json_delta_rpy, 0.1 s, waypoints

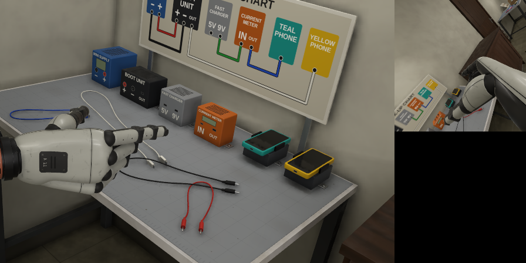R 380 -304 307, 75 65 -8, 66 -75 6, 97, tips 21 -16 175, 22 143 178, 9 62 105, -14 57 94, -30 55 85. Base. Camera 128 -1012 674, 45 78 -44, 89 -44 14

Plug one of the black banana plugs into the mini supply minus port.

{"arm": {"position": {"x": 7.3, "y": 13.8, "z": -3.5}, "rotation": {"roll": 3.9, "pitch": 2.7, "yaw": 3.6}, "grip": 0.67, "thumb": {"thumb_x": 0.0, "thumb_y": 5.5, "thumb_z": 1.0}, "index": {"index_x": 0.0, "index_y": -4.0, "index_z": 0.0}, "middle": {"middle_x": -0.1, "middle_y": -0.3, "middle_z": 0.8}, "ring": {"ring_x": 0.0, "ring_y": 0.1, "ring_z": -0.3}, "little": {"little_x": 0.8, "little_y": -0.2, "little_z": 0.1}}, "base": {"forward": 0.3, "left": 1.4, "turn_left": 0.0}}
